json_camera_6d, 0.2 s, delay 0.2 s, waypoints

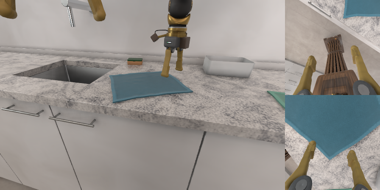R 117 -97 510, -1 89 46, 67 -34 66, 91. L -122 -123 190, -1 89 46, 86 -23 46, 100. Camera 1207, 1 -88 -47
{"right": {"position": [0.117, -0.097, 0.510], "rotation": [-0.741, -0.315, 0.594, 0.672, -0.340, 0.658], "gripper": 0.091}, "left": {"position": [-0.122, -0.123, 0.190], "rotation": [-0.516, -0.402, 0.756, 0.857, -0.231, 0.461], "gripper": 0.100}}

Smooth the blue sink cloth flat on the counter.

{"right": {"position": [0.119, -0.056, 0.536], "rotation": [-0.737, -0.318, 0.597, 0.676, -0.339, 0.654], "gripper": 0.091}, "left": {"position": [-0.123, -0.123, 0.191], "rotation": [-0.516, -0.403, 0.756, 0.857, -0.231, 0.461], "gripper": 0.100}}
